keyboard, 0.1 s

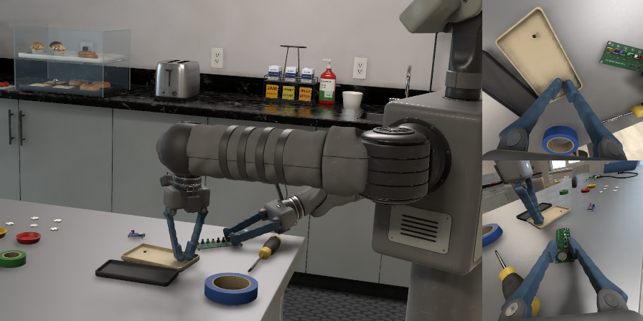R 8 590 1724, -86 32 -39, -42 0 91, 24. L -104 595 1584, -2 100 -1, 89 2 45, 6. Camera 615, 1 22 97, 100 -5 0

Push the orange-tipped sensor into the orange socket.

L> f1 z2
